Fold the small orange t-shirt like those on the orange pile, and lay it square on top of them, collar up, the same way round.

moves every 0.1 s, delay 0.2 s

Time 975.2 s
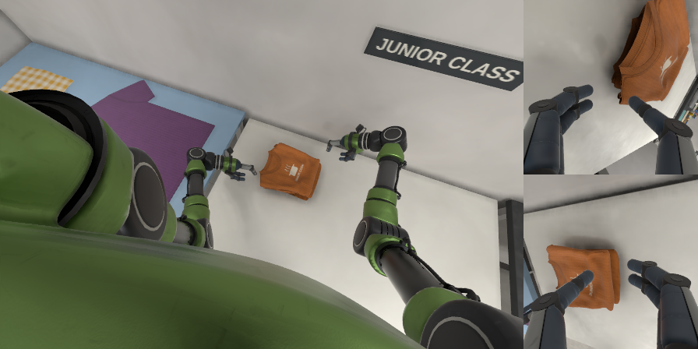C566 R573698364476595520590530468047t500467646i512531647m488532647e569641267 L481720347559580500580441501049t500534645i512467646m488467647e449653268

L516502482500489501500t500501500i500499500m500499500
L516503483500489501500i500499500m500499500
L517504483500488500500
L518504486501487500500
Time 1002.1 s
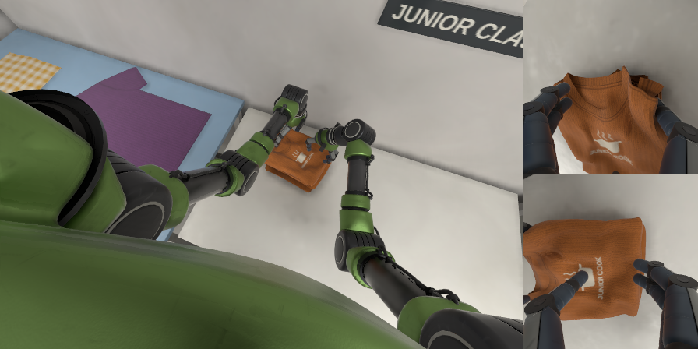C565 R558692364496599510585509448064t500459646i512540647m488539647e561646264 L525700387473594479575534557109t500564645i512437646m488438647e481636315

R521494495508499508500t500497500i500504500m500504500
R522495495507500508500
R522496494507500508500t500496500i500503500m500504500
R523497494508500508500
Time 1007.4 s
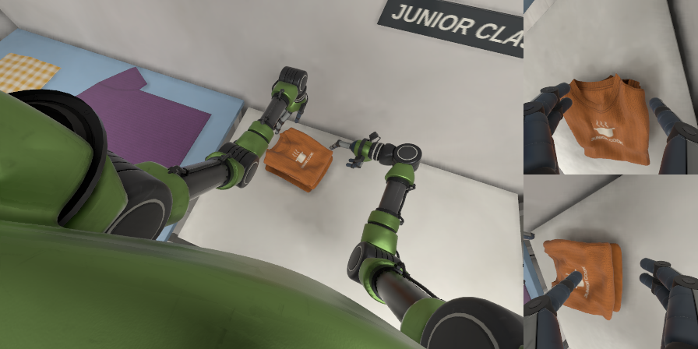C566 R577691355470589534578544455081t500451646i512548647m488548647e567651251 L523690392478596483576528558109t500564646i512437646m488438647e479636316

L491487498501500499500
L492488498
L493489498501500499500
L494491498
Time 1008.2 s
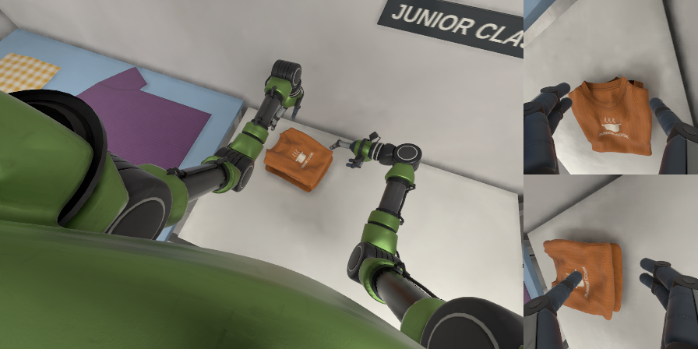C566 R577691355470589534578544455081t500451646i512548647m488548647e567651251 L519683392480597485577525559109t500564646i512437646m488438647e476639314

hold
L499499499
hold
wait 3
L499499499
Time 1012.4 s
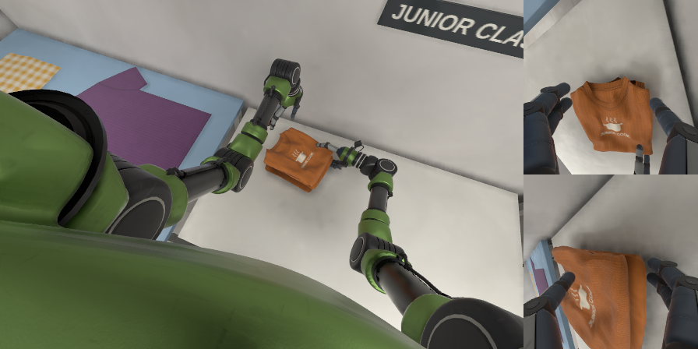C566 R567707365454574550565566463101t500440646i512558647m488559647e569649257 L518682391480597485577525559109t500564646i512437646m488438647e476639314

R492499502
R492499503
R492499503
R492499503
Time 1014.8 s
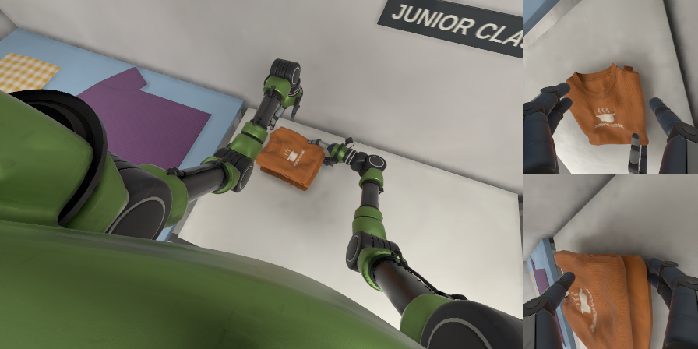C566 R559707369454574550565566463102t500440646i512559647m488559646e566649258 L518682391480597485577525559109t500564646i512437646m488438647e476639314

R497499482t500507501i500494501m500493501
R494499481499498501500t500513501i500490501m500489501
R493500480499498501500t500512501i500491501
R491500480498498501500t500496499i500502499m500502500
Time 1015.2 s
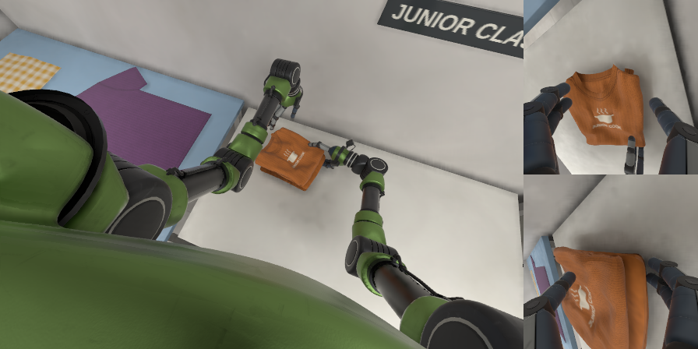C566 R559707365453574549565566463098t500442646i512558647m488557646e566650255 L518682391480597485577525559109t500564646i512437646m488438647e476639314

R491499480499498502500t500493499i500504499
R490500479499498502500m500507499
R491499480499497502500t500498499i500500499
R490500480m500500499
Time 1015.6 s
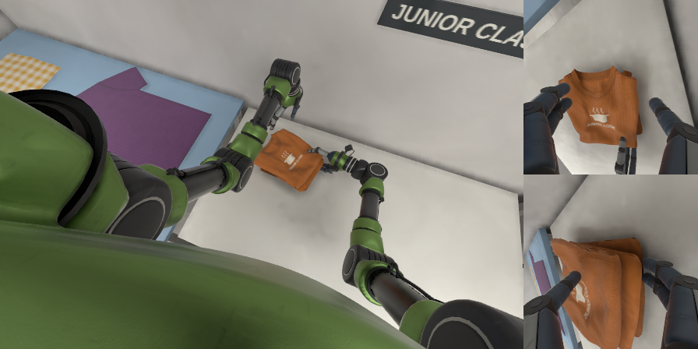C566 R556708359451574547565566463090t500446646i512554647m488553647e564652250 L518682391480597485577525559109t500564646i512437646m488438647e476639314

R490499481499498502500t500501500i500500499m500497500
R489500482498498502500t500504501i500497501m500496501
R488500483t500507501i500494501m500494501
R488501486499498501500t500509500i500491501m500493501
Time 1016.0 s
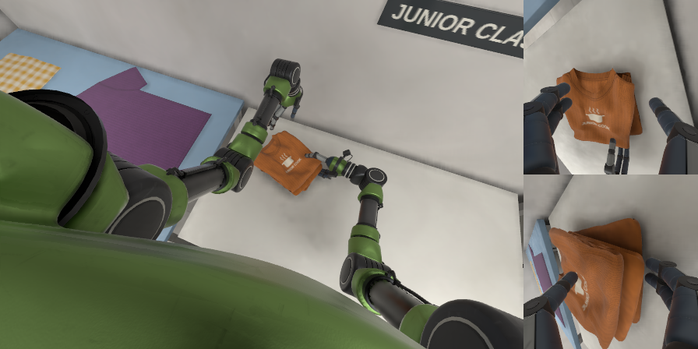C565 R555705357449573545565567464094t500444646i512556646m488555646e563650249 L520679395480597485577525559109t500564646i512437646m488438647e478636318

R489502488t500508500i500492501m500493501
R491501492500499501500t500496499i500501500m500502500
R494501494m500504499
R496500497m500505499
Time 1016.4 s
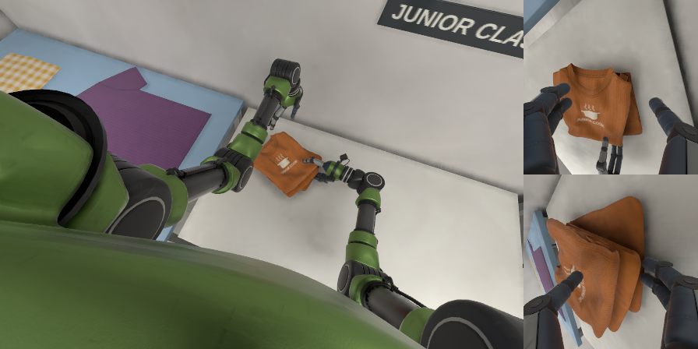C565 R552705352447573543564568464080t500453646i512550647m488549647e562651245 L520679395480597485577525559109t500564646i512437646m488438647e478636318

hold
R499499499
Rt500499500
hold
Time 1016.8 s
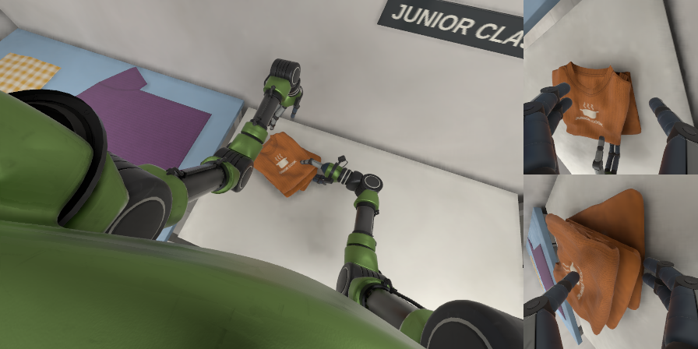C565 R550705351446573542564568464089t500447645i512553647m488553647e561651244 L520679395480597485577525559109t500564646i512437646m488438647e478636318

hold
hold
hold
R501499499
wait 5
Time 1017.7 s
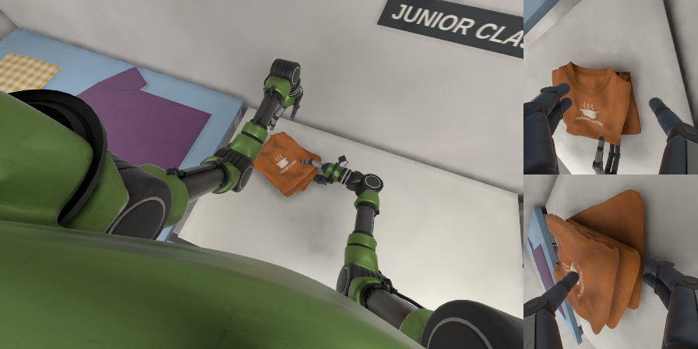C565 R551705351446573542564568464090t500446645i512553647m488553647e561651244 L520679395480597485577525559109t500564646i512437646m488438647e478636318

R500500500500499500500
R501500502
R502499503500498500500
R503499504500498500500
R503499505500498500500
R503499505500498500500
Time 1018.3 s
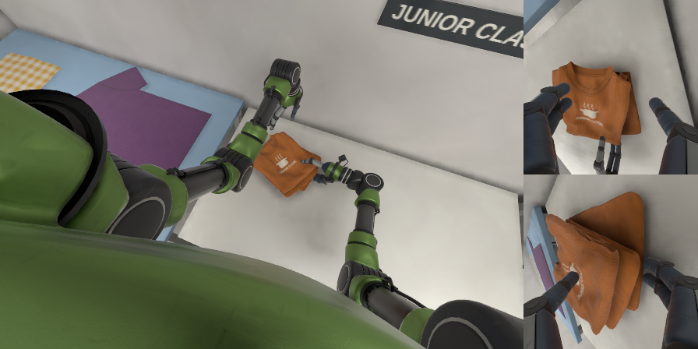C565 R551705352445573542564568465090t500446645i512553647m488553647e562651245 L520679395480597485577525559109t500564646i512437646m488438647e478636318

R503499505500498500500
R504499505500497500500
R504500505
R504499505500498500500
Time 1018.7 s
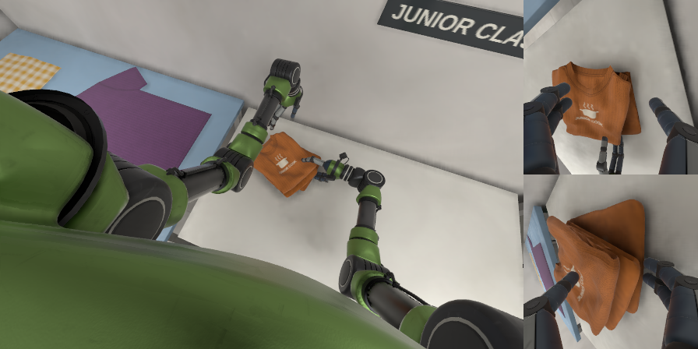C565 R552705353444573540565568467090t500446645i512553647m488553647e563650248 L520679395480597485577525559109t500564646i512437646m488438647e478636318

R503499505500498500500
R502499503
R501499503
hold
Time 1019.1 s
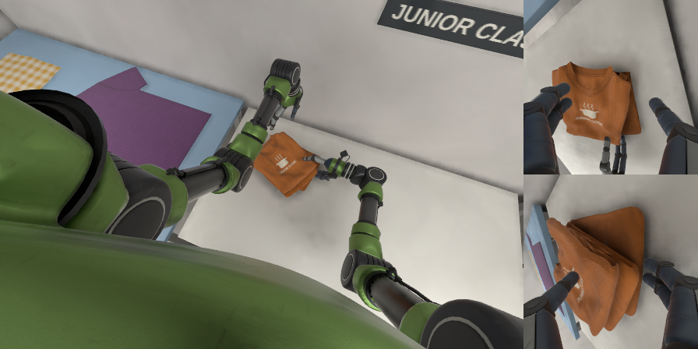C565 R553705355443573539566568468090t500446645i512553647m488553647e565650251 L520679395480597485577525559109t500564646i512437646m488438647e478636318

hold
hold
R501499498
R502499498 L501499498501501500500
R504499497 L502499498501503499500
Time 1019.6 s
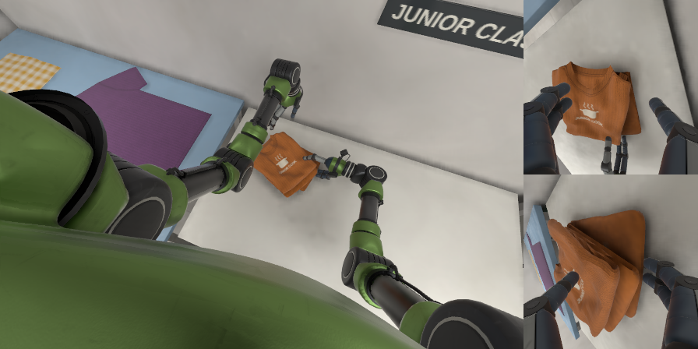C565 R554705356443573538566568468090t500446645i512553647m488553647e565649253 L520679395480597485577525559109t500564646i512437646m488438647e478636318

R506499496 L503499497502505499500
R508499494 L505499497502507499500
R510499492 L506500496502508499500
R509499491 L508500496503510499500
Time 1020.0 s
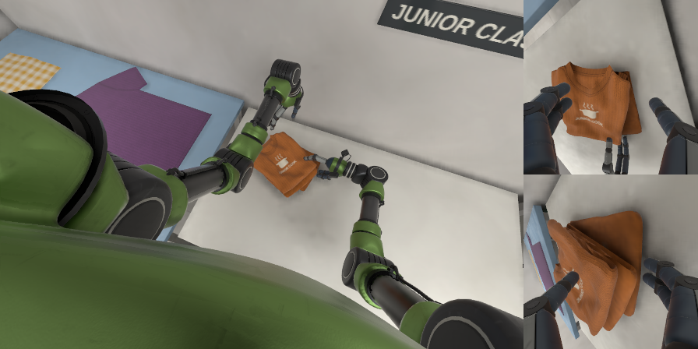C565 R555705355443573539566568468090t500446645i512553647m488553647e566649252 L520679395481597486578524557109t500564646i512437646m488438647e478636317

R507498490t500501500m500499500 L509500495503512498500
R503497488500500499500t500505500i500497500m500497500 L511500495504514498500
R499496486t500503500 L513501495504515497500
R495495482500501498500t500506500i500496500m500495500 L514501494505517497500
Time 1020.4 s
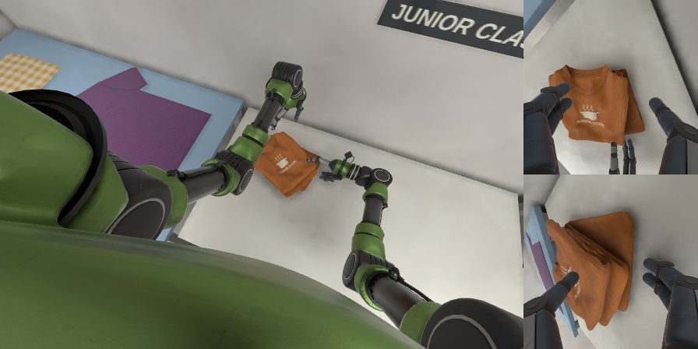C565 R558705353443573539566568468090t500446645i512553647m488553647e566649251 L523679394480598491584521550109t500564646i512437646m488438647e478637316

R493495477500501497500t500513500i500490500m500489500 L515502494504518496500
R491493473500502495500t500501500i500499500m500499500 L515502494504519496500
R490492470500503495500t500510500i500492500m500492500 L515503494504520496500t500501500m500499500
R489493469500503494500t500499500i500497500m500499500 L516503494504520496500
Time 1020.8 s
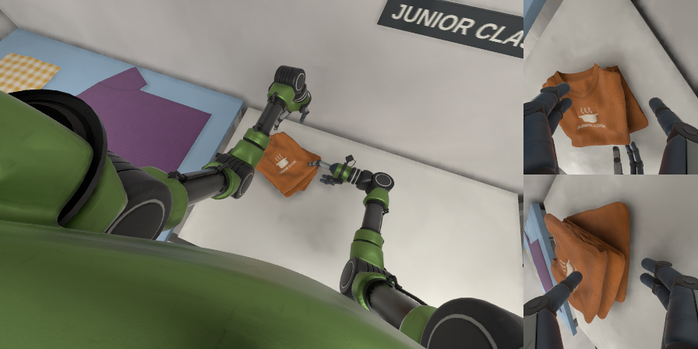C566 R555707344445574539567567468078t500453646i512549647m488547647e561654241 L525683389483598499592517534109t500564646i512437646m488438647e476641310

R489494469500503494500t500503500m500496500 L516504495504520496500
R488495471499503494500t500502500 L516505496503520495500
R487496473499503494500t500508499i500495500m500494500 L516507497503521495500i500499500m500499500
R484497475499503494500t500504500m500495500 L516508497502521495500
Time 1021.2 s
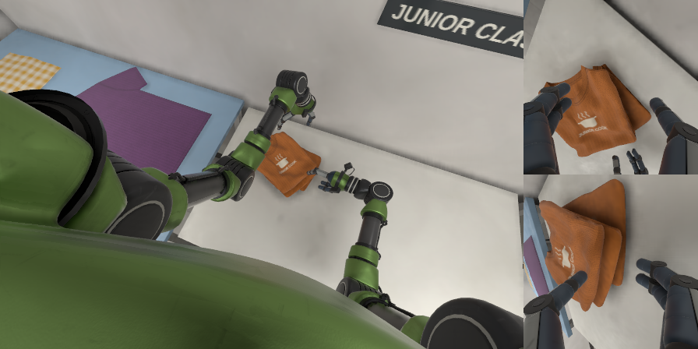C565 R554702339451577541570562466068t500458646i512543647m488543647e557653233 L533681392487599507598512514111t500565646i512437646m488437647e478639312

R482498476499503493500t500505500i500495500m500495500 L517509498502520495500
R479499477499504493500t500503500i500495500m500495500 L516510498502520495500
R477499478498504493500t500505500i500495500m500495500 L516511498502519495500t500501500i500499500
R475499479498504492500t500505500i500495500m500495500 L515512498501518495500
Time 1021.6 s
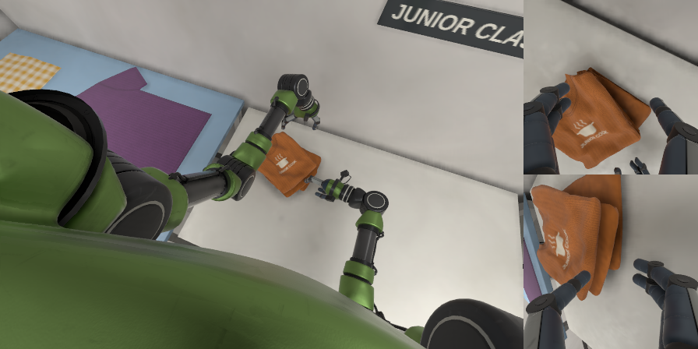C565 R550701330458581541573557462058t500463645i512539647m488538647e552653222 L538684391494599511599507491112t500565646i512436646m488436647e479638313

R475499481498503492500t500505500i500495500m500495500 L514512498501517496500
R475500483499503492500t500505500i500495500m500495500 L513512499500516496500
R476501484499503493500t500505500i500495500m500495500 L511513499500514497500
R475502486498503493500t500505500i500494500m500495500 L510513499500512498500
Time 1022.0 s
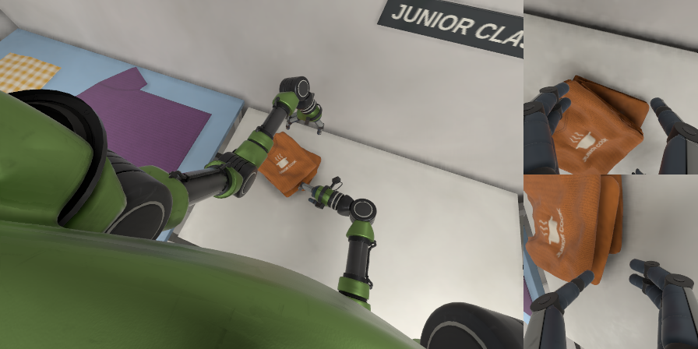C565 R543701324467585541576549458048t500469645i512534647m488533647e550651211 L544688391502599513596502471113t500566645i512435646m488436647e480637315

R475502487498503493500t500505500i500494500m500495500 L508514498500511499500
R473504488497503493500t500505500i500494500m500495500 L508514498500510499500
R472504489498503493500t500505500i500494500m500495500 L506516498500510500500
R471506490497503493500t500505500i500494500m500495500 L506516499500509500500
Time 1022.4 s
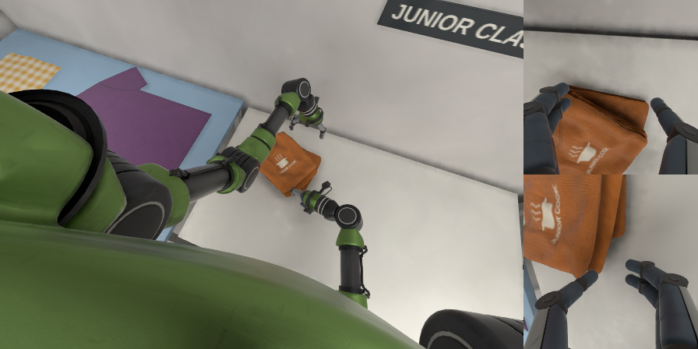C565 R535702319476589540578542454036t500474645i512528647m488527647e552650204 L547692391506599513590500457113t500566645i512435646m488436647e482634318

R471505492498503493500t500505500i500494500m500495500 L505517499501508500500
R470505495498503494500i500494500m500495500 L505518498501507500500
R470505497498503495500t500503500i500495500m500495500 L505518499500506500500
R471505501498502496500t500503499i500497499m500497499 L504518498500505500500
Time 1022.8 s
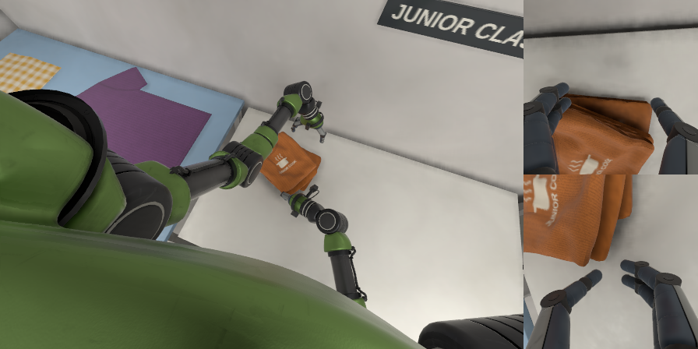C565 R526704316485591538580534450024t500480645i512521647m488521647e558649201 L549698391507599512585500448113t500566645i512435646m488436647e485632321

R472505505498502496500t500509497i500493498m500493498 L503518498
R473506509t500502499i500498499m500498499 L503518498
R474507511499502497500t500505498i500495498m500495498 L502518497
R476507512t500496502i500501501m500501501 L502517497
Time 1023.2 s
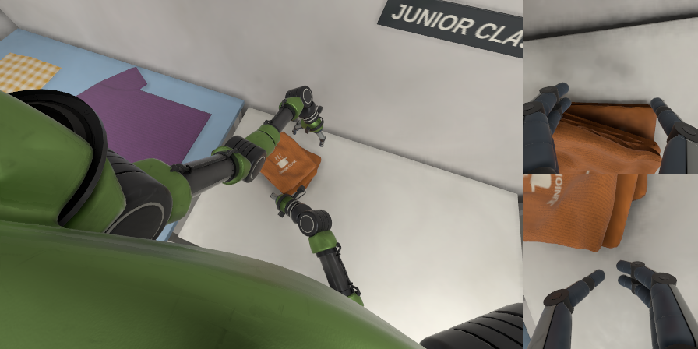C565 R517706316491593536580528447014t500485644i512516646m488516646e563650205 L551704391508599512582500443113t500566645i512435646m488436647e487629323

R479506512499501499500t500501500i500498500m500499500 L501515496
R484505511t500505498i500496499m500496499 L500512496
R488503511t500498501i500501501m500501501 L499510496
R492502511i500503501 L499507496
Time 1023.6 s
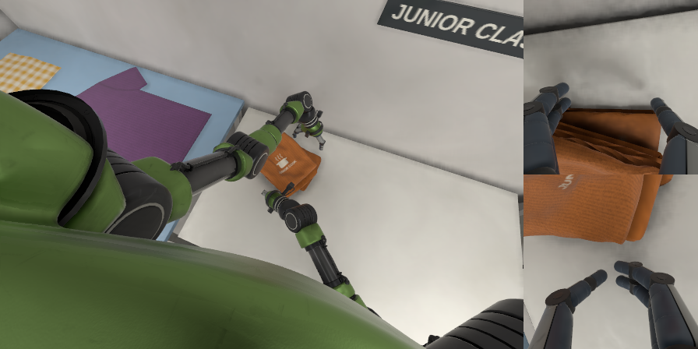C565 R510708320494594535580526445011t500486644i512513646m488514646e562651213 L552710390508599512582500443113t500566645i512435646m488436647e488627324

R495501511 L498505495
R498501510 L497503494
R499500509 L497502494
R500500506 L497501495
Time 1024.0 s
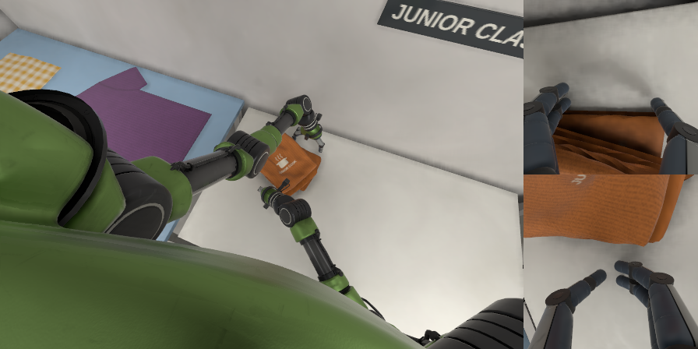C565 R507709324494594534580525445012t500485645i512514646m488515646e560652217 L552713389508599512582500443113t500566645i512435646m488436647e489626324

R499500504
hold
hold
R500499500
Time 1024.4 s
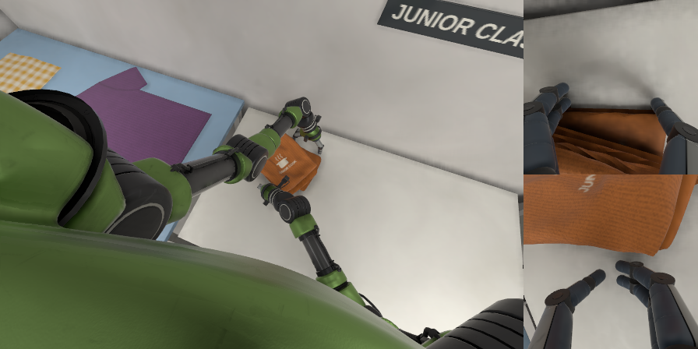C565 R507709327494594534580525445014t500484645i512515646m488515647e559652219 L551713388508599512582500443113t500566645i512435646m488436647e488628323

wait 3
R500499500
R501499501
R501499502
R502499503
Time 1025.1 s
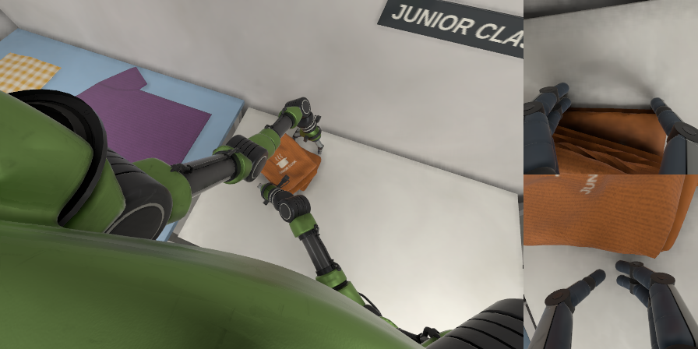C565 R507709327494594534580525445014t500484645i512515646m488515647e559652220 L551713387508599512582500443113t500566645i512435646m488436647e488628323

R503499503
R505499504
R506499504
R507499504
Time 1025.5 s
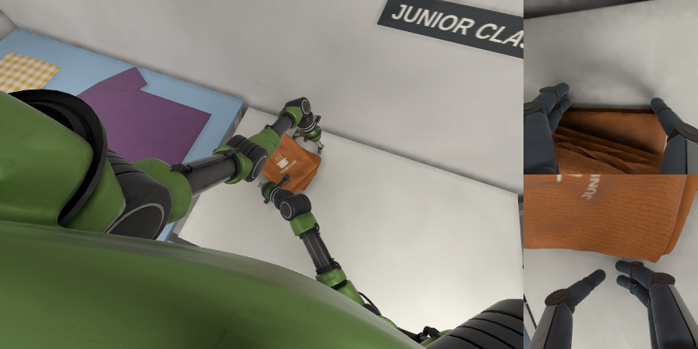C565 R507709328494594534580526445014t500484645i512515646m488515647e559653220 L551714387508599512582500443113t500566645i512435646m488436647e488628323

R507499503500499500500
R508499502500498499500
R509499501500497499500
R509499501500496500500
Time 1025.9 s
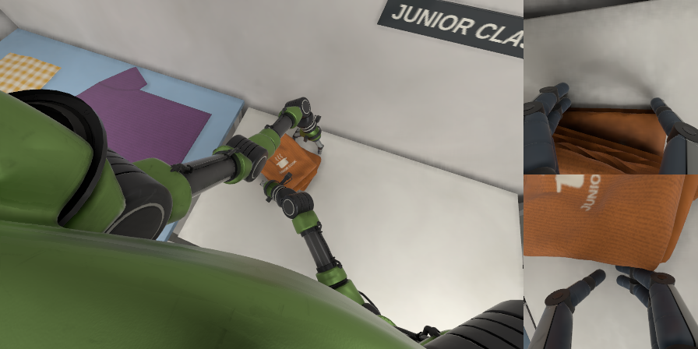C565 R509709330493594534580525445014t500484645i512515646m488515647e558653221 L551713387508599512582500443113t500566645i512435646m488436647e488628323

R510499501500496500500
R509499501
R509500501500497500500
R509500501500497500500
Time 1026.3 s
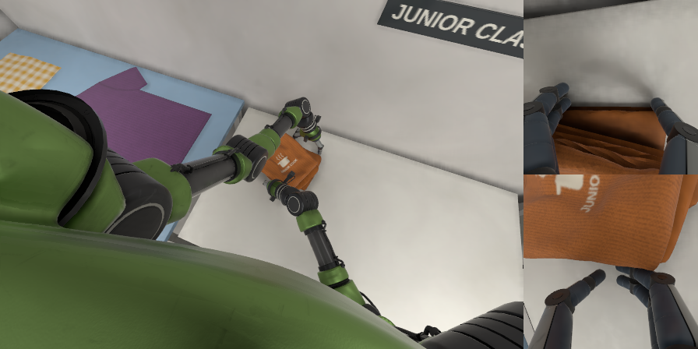C565 R512709330492594534582525448014t500484645i512515647m488515647e558653220 L551713388508599512582500443113t500566645i512435646m488436647e488628323

R509500502500497500500
R509499502500497500500
R509499502501497500500
R509499502500497500500 Lm500499499
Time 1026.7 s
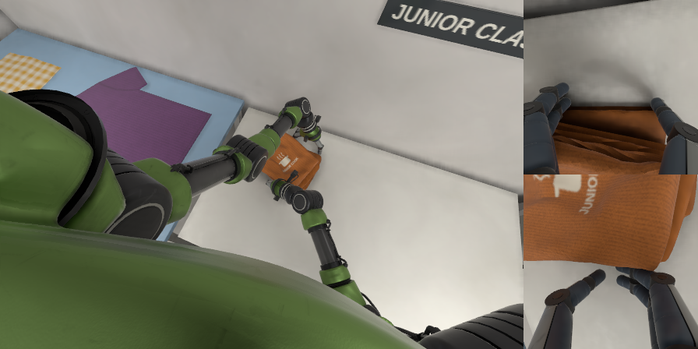C565 R515709331491594533584525451014t500484645i512515646m488515647e557653220 L551713388508599512582500443113t500566645i512435646m488436647e488628323

R508500502500497500500
R508500502500497500500
R507500502
R506499501500498500500
